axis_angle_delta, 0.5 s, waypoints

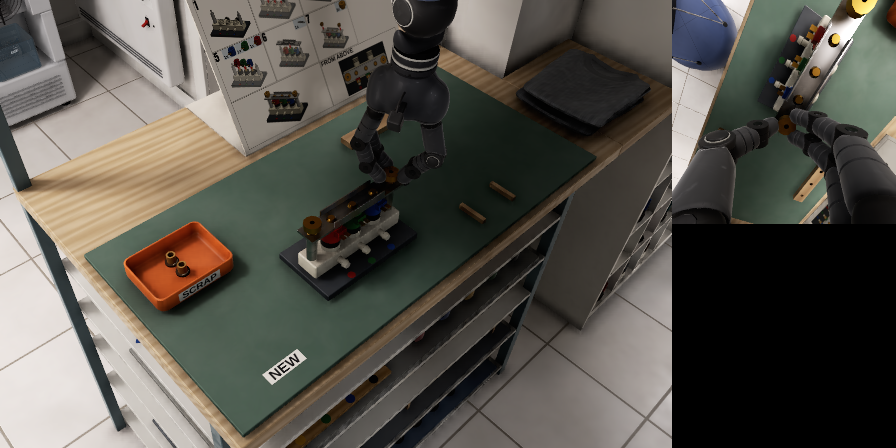R 713 -97 127, 4 2 -100, 94 35 4, 11, tips 0 -18 176, 15 17 177, -15 16 177. Base. Camera 298 534 785, 44 -54 -72, -75 -66 4

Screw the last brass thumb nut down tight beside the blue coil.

position: 0.1 0.1 -0.1; rotation: -0.03 0.01 -1.00 14.6; gripper: 2.0; thumb: 0.0 -0.5 0.0; index: 0.0 0.5 0.0; middle: 0.0 0.6 0.0
base: 0.0 0.0 0.0
